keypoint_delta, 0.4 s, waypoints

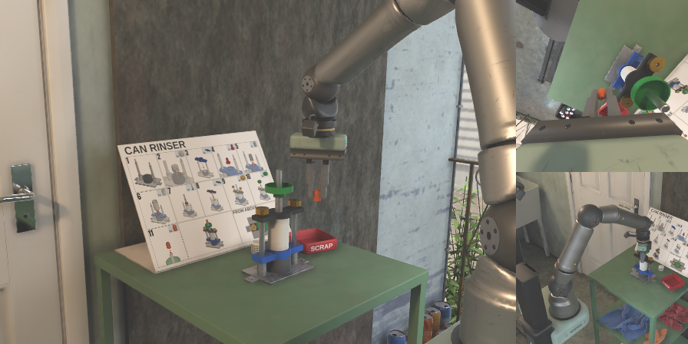R 125 266 1073, 0 100 0, -97 0 24, 15. Camera 450, 0 20 98, 100 -1 0

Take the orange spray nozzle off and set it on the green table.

R531574492485499501516499500
